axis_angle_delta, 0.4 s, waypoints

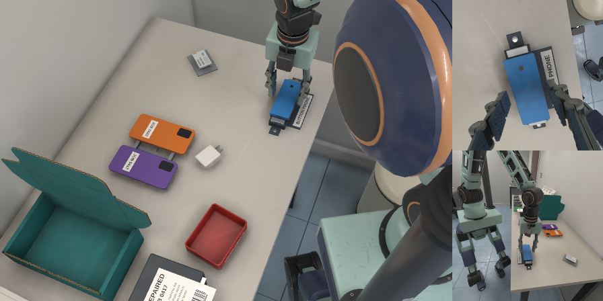R 447 156 55, 0 0 -100, -49 -87 0, 58. Base. Camera -219 337 917, 52 -2 -85, -12 -99 -5

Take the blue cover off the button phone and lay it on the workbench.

position: -0.1 0.0 -0.8; rotation: -0.01 -0.20 0.98 0.3
base: 0.0 0.0 0.0
